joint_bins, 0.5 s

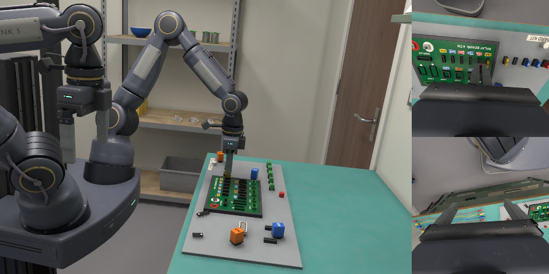R joints -35 -26 -11 115 -23 99 24, 219 -261 282, 0 0 -100, 0 100 0, 110. L joints -3 24 -7 108 -23 49 17, 427 256 66, 0 0 -100, -10 99 0, 4. Torso joints 501. Base. Camera 570 -862 526, -19 93 -30, 97 22 7

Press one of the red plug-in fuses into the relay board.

128 128 128 128 128 128 128 255 128 132 128 129 127 123 130 0 128 128 128 128
